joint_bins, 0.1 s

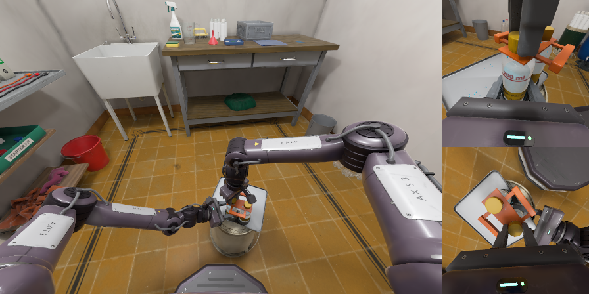R joints 91 20 -110 98 -71 -1 129, 432 -50 554, -1 0 -100, -63 78 1, 30. L joints 58 34 -122 89 23 5 -121, 432 -50 462, 32 -86 -39, -94 -35 0, 49. Torso joints 435. Base. Camera 137 1 1150, 72 0 -70, 0 -100 0

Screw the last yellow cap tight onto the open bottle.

128 128 128 128 128 128 128 97 128 128 128 128 128 128 128 147 128 128 128 128
